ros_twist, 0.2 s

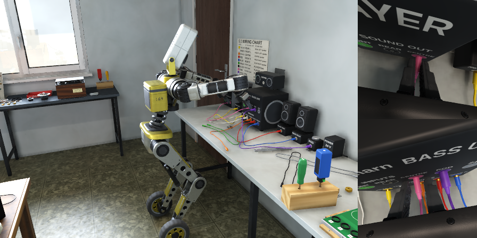R 541 -111 147, 56 -1 -83, -2 -100 0, 23. L 641 344 55, 56 -1 -83, -2 -100 0, 9. Base. Camera -500 -1647 698, 31 89 -33, 94 -34 -4

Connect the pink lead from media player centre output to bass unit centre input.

right_twist: {linear: {x: -0.006, y: -0.001, z: 0.000}, angular: {x: 0.00, y: 0.00, z: 0.00}}
right_gripper: {position: 0.026}
left_twist: {linear: {x: -0.008, y: -0.001, z: 0.004}, angular: {x: 0.02, y: 0.01, z: 0.02}}
left_gripper: {position: 0.026}
cmd_vel: {linear: {x: 0.002, y: 0.000}, angular: {z: 0.00}}
